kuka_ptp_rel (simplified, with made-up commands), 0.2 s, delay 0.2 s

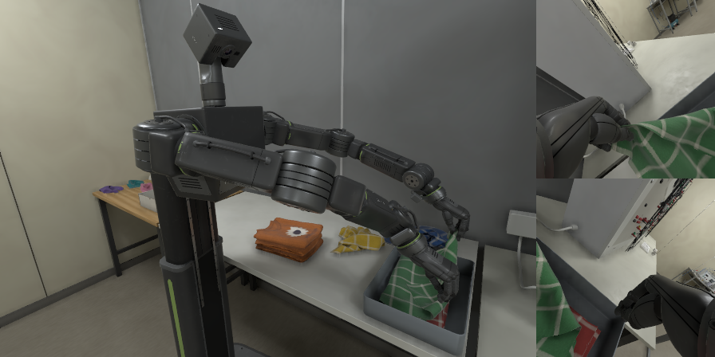R joints 81 -1 -118 64 45 -58 104, 614 51 122, 9 4 -99, 98 -17 9, 0, tips 12 45 100, 19 40 105, 3 39 105, -11 42 102, -23 44 92. L joints 72 47 -91 69 68 -32 22, 665 297 156, 8 -2 -100, -98 20 -8, 0, tips 12 -40 104, 17 -47 107, 1 -41 107, -11 -38 102, -23 -40 91. Torso joints 811. Base. Camera 527 -567 547, -47 84 -25, 88 47 -6

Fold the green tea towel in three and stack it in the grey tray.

R: PTP_REL {A1 0.74, A2 3.62, A3 1.01, A4 4.92, A5 -2.12, A6 1.93, A7 3.20}
R: GRIP(9.5)
R: SET_thumb({thumb_x -0.9, thumb_y -17.2, thumb_z 1.6})
R: SET_index({index_x 3.1, index_y 13.1, index_z 2.7})
R: SET_middle({middle_x -2.0, middle_y 14.4, middle_z 1.1})
R: SET_ring({ring_x 0.0, ring_y 12.6, ring_z 1.0})
R: SET_little({little_x -1.0, little_y 10.9, little_z 1.0})
L: PTP_REL {A1 0.92, A2 1.34, A3 0.43, A4 3.78, A5 -4.47, A6 -2.19, A7 5.94}
